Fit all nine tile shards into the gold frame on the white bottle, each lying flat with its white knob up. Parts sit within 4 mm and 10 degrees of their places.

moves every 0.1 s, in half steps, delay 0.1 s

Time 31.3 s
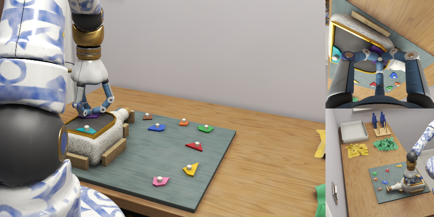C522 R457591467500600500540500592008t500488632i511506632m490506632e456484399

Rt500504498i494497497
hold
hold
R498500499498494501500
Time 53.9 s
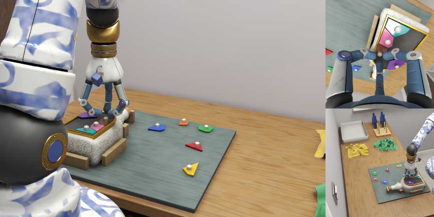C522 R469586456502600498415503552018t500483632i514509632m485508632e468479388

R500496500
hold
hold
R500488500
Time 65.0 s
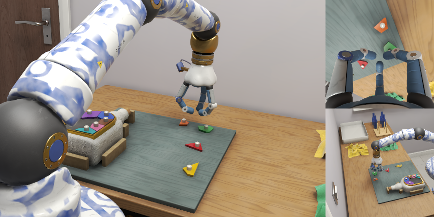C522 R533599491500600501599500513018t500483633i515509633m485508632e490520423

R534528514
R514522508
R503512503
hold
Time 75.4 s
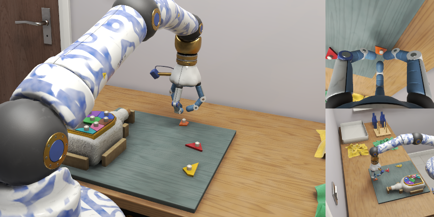C522 R521602502501600502543498590018t500483633i515509632m486509632e488527427

R503512503
hold
hold
hold
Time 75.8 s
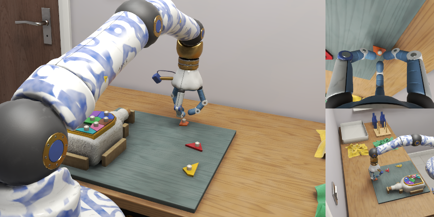C522 R522604502501600503543497590018t500483633i515509632m486509632e488527427

hold
hold
R500500500
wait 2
R500510500
R499522502
R499526502
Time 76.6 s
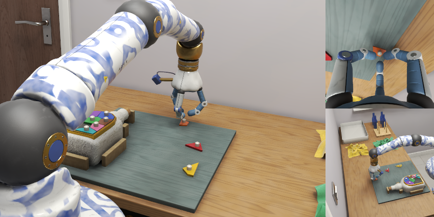C522 R522606503501600503543497590018t500483633i515509632m486509632e488528428

R500522500
R499516498
R500512500
R500506500
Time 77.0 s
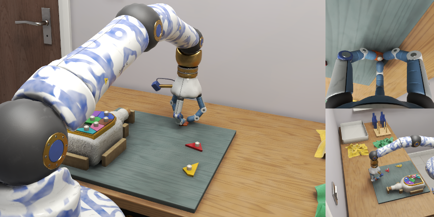C522 R522610503501600503543497590018t500483632i515509632m486509632e488530428

hold
Rm499500500
Rt500499501
Rt500502501i498499500m502498500
Rt500504500i496497500m504497500
hold
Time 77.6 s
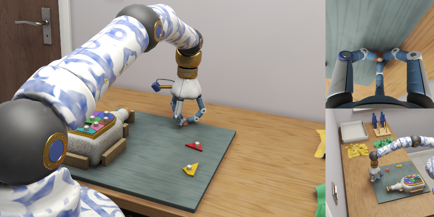C522 R521610503501600503543497590014t500486632i513508633m487508632e488530428

Rt500504500i496497500m504498500
Rt500503501i499500500m500501500
Rt500499500i498499499m502499499
Rt500501498i495497496m505497496
Rt500504496i491495493m509495493
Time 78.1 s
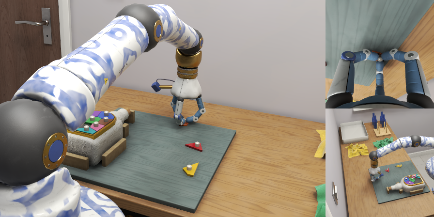C522 R522610503501600503543496590009t500488632i511506632m489506632e488530428

hold
Ri492496495m508496495
hold
hold
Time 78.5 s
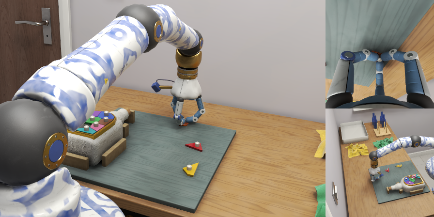C522 R522611503501600503543497590007t500488631i510505632m490506631e488530428

R500486500
R495474496
R480460484500498500500
R461450468500496500500
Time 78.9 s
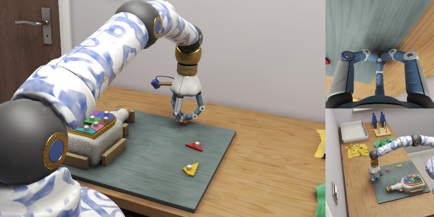C522 R520605501501600503542496590007t500488631i510505632m490506631e487524427

R441448452500494500500
R426450440500492500500
R419456434498490501500
R417460431498490501500
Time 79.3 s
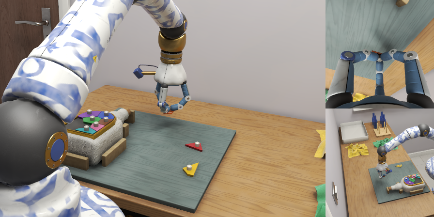C522 R504595489501600504537496593007t500488631i510505632m490506631e478502416

R417464433498490501500
R416468431498488501500
R414472430498488501500
R414474430498490501500
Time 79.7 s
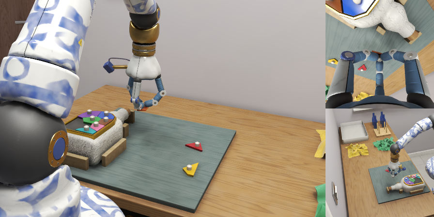C522 R486588474501600504529496596007t500488631i510505632m490506631e468487402

R414476430498490501500
R414480430498490501500
R417488433498490501500
R424494437497490503500
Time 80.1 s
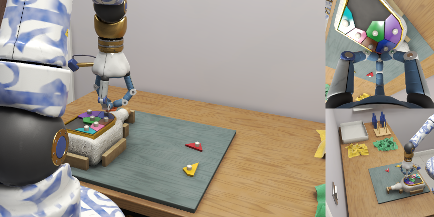C522 R467584459500600504522496597007t500488631i510505632m490506631e461478387

R437504449498492501500
R454514462498494501500
R474522480
R491520493
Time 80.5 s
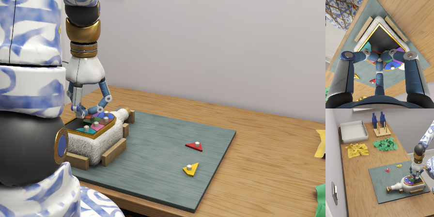C522 R456587450499600503518497598007t500488631i510505632m490506631e458476382

R498512499
hold
hold
hold
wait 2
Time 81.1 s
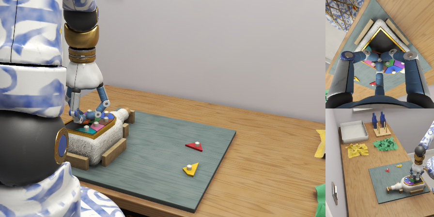C522 R456588450499600503518497598007t500488631i510505632m490506631e458476383

hold
R500504500
R502508501
R502508501
R500508500
R500508500i493496495m507495495
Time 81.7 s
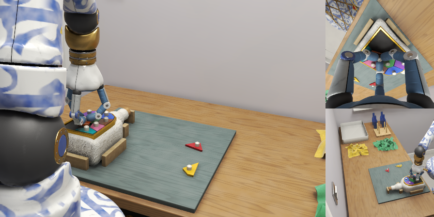C522 R456590450498600503518497598007t500488631i510505632m490506631e458477384

R500508500
R504506499
R507506498
hold
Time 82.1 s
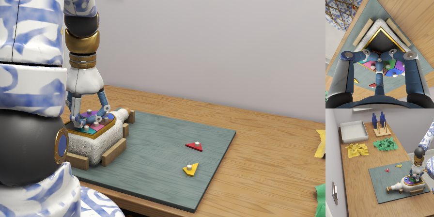C522 R457592450499600503518497598007t500488631i510505632m489505631e459477385

hold
R500500500t500504498i494497497m505497497
R500498500t500501499i498499499m502499499
Rt500499500i501500500m499500500
Rt500499500i501501500m499501500
R500498500t500498500i501501500m499501500
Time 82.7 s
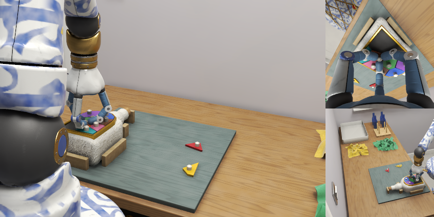C522 R457592450499600503518497598010t500487631i512506632m488506632e459477385

R500496500i501501499m499501499
R500492500
R500488500i502501500m499501500
R500482500t500499501m499501501
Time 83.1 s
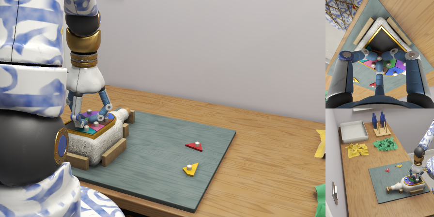C522 R457590450499600503518497598013t500485631i513507631m487507631e459477384

R500476500i501501501m499501501
R500474500500498500500t500499501i501501501m499501501
R500478500
R500488500t500499500
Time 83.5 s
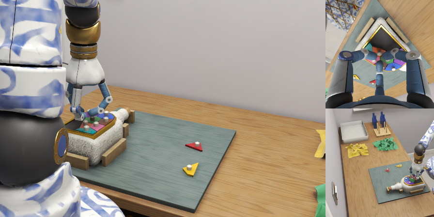C522 R457585450499600503517497599016t500484632i514508632m486508632e458476381

R500496500
hold
hold
R500488500t500499500i501501500m499501500
R502478499500502500500
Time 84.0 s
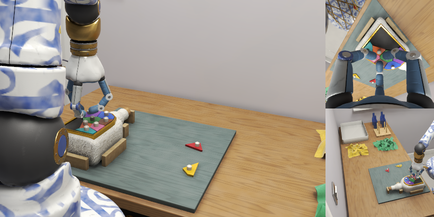C522 R457584450499600503517497599016t500484632i514508633m486508632e458476381

R516482494500510500500
R536490491500522500500
R563500484498540499500
R583512480498556501500
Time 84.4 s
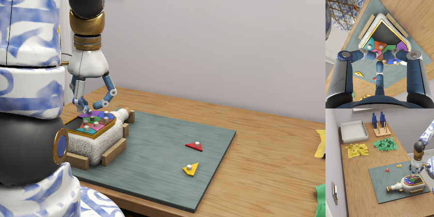C522 R463581448499600503529497596019t500483632i515509633m485509632e459475378

R596522477498566501500
R603528475498570499500
R603532473498572499500
R604534471498574499500
